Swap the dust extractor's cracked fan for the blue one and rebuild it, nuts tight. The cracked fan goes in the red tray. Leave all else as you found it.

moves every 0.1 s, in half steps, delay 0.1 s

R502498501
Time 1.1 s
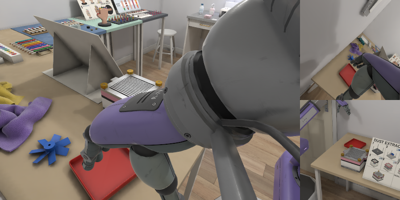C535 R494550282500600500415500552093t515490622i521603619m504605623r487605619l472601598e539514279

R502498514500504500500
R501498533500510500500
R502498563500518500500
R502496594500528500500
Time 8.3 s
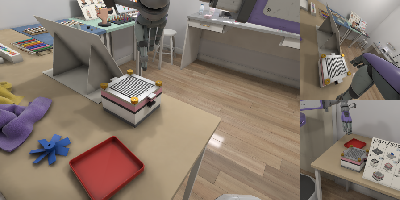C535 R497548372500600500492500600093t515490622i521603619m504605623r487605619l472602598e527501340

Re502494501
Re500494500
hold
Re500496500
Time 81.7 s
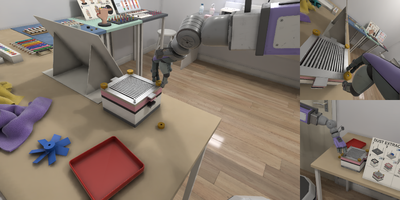C535 R512583400500600499462501592032t515524622i524571623m507571623r491531578l482532570e548527365

R500498500503612498500l500500501
R500498500501612497500
R501498502499610498500
R501500502501610497500
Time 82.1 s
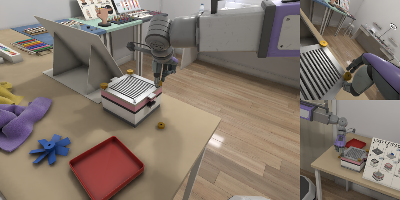C535 R512583400499600500541501591032t515524622i524571623m507571623r491531578l482532570e527528364

R502500499500610496500
R500500500498610497500
R501498502499588498500
R501498502499548498500
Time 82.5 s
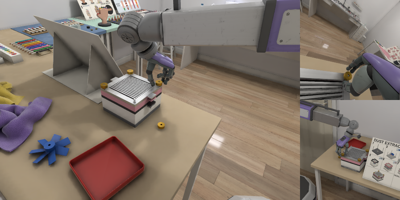C535 R511584400499600501594501534032t515524622i524571623m507571623r491531578l482532570e510529376

hold
hold
Rt500502500i500496500m500499500
Rt500505500i500492500m500496501
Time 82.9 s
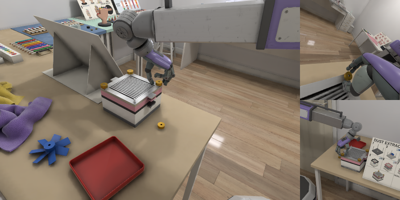C535 R511584400500600501599500514032t515524622i524571623m507571623r491531578l482532570e507529381

Rt500505500i500492499m500496500
Rt500505500i500492499m500495500
Rt500505500m500494500
Rt500505500i499501500
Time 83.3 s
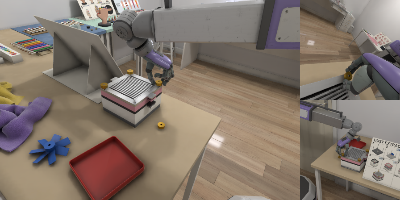C535 R511584400500600500599500514021t515529622i524563623m507567623r491531578l482532570e507529382

Rt500503499i499499500m500499500
R502498499t501510496i499495499m499496497r500499497l500500499
R502498499500496500500t501515494i499491498m499493496r500499496l501499496
R503498501498460501500l502499496
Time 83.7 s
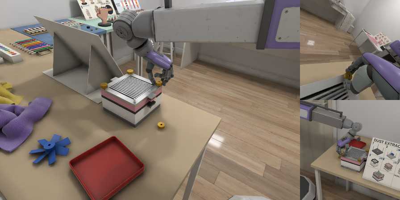C535 R511584400500600500599500514018t516531622i524563623m506565623r492531577l482532569e507529382

R503498501498418501500t501515495i498491498m500492497r500499496l502500496
R503496498500396500500t501515495i498491498r500499496l501500496
R503496498503390501500t501518494i498490498m500491497r500499496l501499496
R504498500501388502500t500520493i498489497m500490497r500499496l501499496
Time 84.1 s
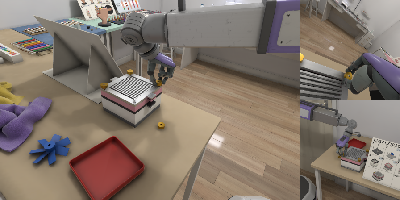C535 R511584400500600499575500567017t516531622i524562623m506564622r492530573l483531564e514529371

R504496500501388502500t500521492r500499496l501500496
R504496500501388502500r500499496l500500497
R504498500501388502500r500499496l500500498
R504498500501390502500r500499496l500500498
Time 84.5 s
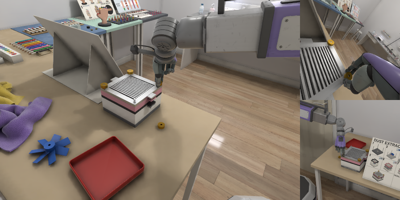C535 R511584400501600499502501600017t516531622i524561623m506564623r492529569l484531559e534528363

R504498500501390502500
R504498500501396502500r500500497
R504498502499404503500
R504498502499406503500
